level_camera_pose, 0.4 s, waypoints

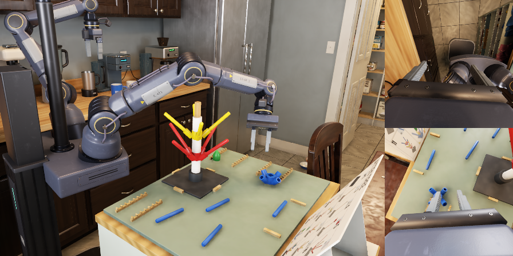R 254 436 1032, -12 85 -51, -98 -1 22, 40. L -460 173 1493, 0 100 0, 67 0 -74, 110. Base. Camera 580, 1 33 94, 100 -2 0
R563609508488585449402499522040 L385543623500600500567500426110 B500500500

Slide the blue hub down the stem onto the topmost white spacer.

R569618511514578440403500477040
